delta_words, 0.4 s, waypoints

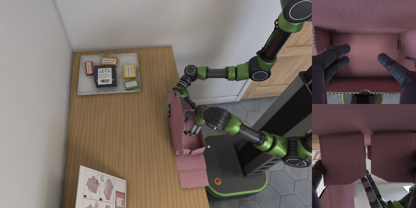R 186 1077 604, 9 40 -91, 99 4 12, 126, tips 0 -73 143, 12 86 141, -12 87 140. L 195 1012 502, -40 92 -3, -4 2 100, 46, tips 0 32 145, 12 -31 147, -12 -32 146. Base. Camera 1123, 4 85 53, 100 -4 0

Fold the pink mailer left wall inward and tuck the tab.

R down 3 tipaway 0t500521505i500485507m500484507 L left 34 up 87 away 31 tipaway 1 ccw 4 tipleft 6 close 1t500500500i500499500m500501500 B500500500
